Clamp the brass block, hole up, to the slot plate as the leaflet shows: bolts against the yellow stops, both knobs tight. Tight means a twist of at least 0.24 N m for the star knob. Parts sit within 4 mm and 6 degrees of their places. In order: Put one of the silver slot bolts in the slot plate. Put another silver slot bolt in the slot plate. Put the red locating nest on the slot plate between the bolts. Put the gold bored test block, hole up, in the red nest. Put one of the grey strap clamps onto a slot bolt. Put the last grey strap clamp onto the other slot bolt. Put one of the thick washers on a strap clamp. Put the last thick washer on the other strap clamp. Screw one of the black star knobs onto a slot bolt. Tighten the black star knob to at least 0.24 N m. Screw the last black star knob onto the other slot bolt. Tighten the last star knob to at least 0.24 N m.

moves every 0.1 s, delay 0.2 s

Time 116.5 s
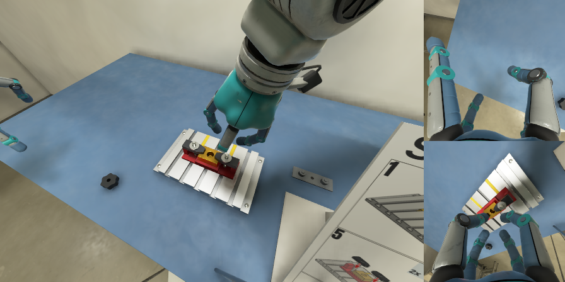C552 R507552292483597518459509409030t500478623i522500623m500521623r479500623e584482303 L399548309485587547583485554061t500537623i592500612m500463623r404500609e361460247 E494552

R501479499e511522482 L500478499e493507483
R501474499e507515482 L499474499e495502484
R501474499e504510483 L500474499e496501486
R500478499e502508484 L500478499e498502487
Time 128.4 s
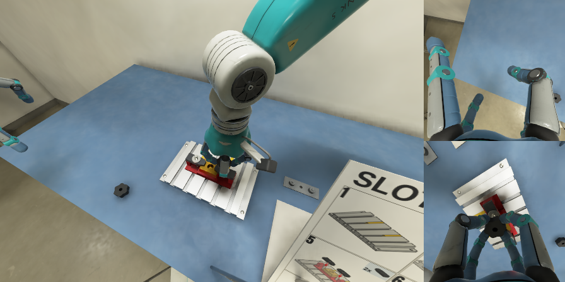C552 R507578292500600499401501512027t500481622i520500622m500521622r480500622e561476305 L399548309485587548583485554061t500537623i592500612m500463623r404500609e357480235 E494552

R500499499i479504489r520504490
R501500499t500512494i479504489r520504490
R501502499i479504489r520504490
R502504499i479504489r520504490
R502504499i479504489r520504490
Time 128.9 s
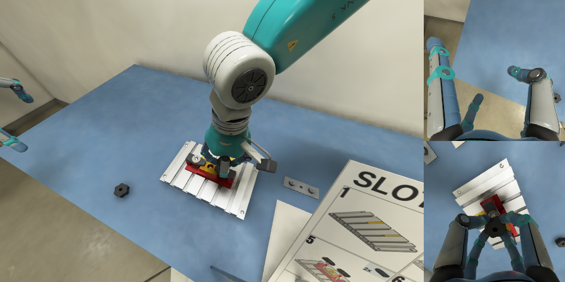C552 R507578292500600499401501513027t500481622i520500622m500521622r480500622e562477305 L399548309485587548583485554061t500537623i592500612m500463623r404500609e358480235 E494552

R501504499i479504489r520504490
R501504499i479504489r520504490
R501504499i479504489m501477487r520504490
R500504499i479504489r520504490
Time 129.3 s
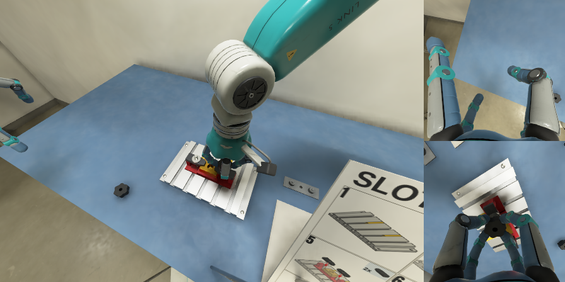C552 R508581292500600499401501513027t500481622i520500622m500521622r480500622e562479305 L399548309485587548583485554061t500537623i592500612m500463623r404500609e358480235 E494552

R500504499i479504489r520504490
R500503500i479504489r520504490
R500501500i479504489r520504490
Ri479504489m501478488r520504490
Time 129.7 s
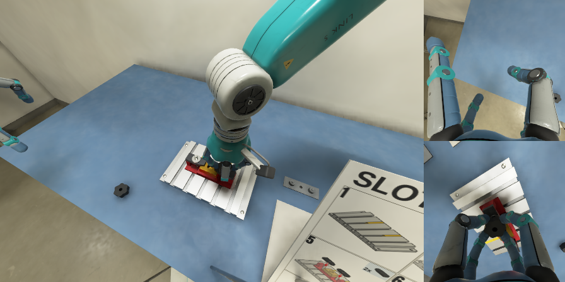C552 R508583292500600499401500513027t500480622i521500622m500521622r480500622e561480304 L399548309485587548583485554061t500537623i592500612m500463623r404500609e358480235 E494552

Ri479504489r520504490
Ri479504489r520504490
R500500499501501500500i479504489r520504490
R500500499501507500500i479504489r520504490
R500500499500517500500i479504489m501478488r520504490
R500500499500533500500i479504489m501478489r520504490
